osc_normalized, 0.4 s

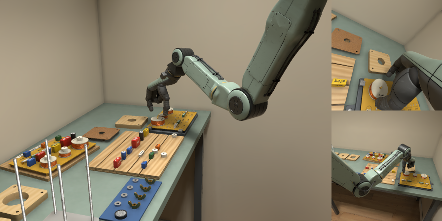R 630 -280 89, 0 0 -100, 94 -34 0, 42, tips 20 14 149, 19 98 150, 8 52 89, -13 48 79. Camera 57 906 503, 39 -87 -30, -91 -41 -1

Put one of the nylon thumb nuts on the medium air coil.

[-0.324, 0.263, 0.002, 0.008, 0.002, 0.319, 0.67, 0.000, 0.088, 0.000, 0.006, -0.090, 0.000, 0.000, 0.000, 0.000, 0.000, 0.000, 0.000]
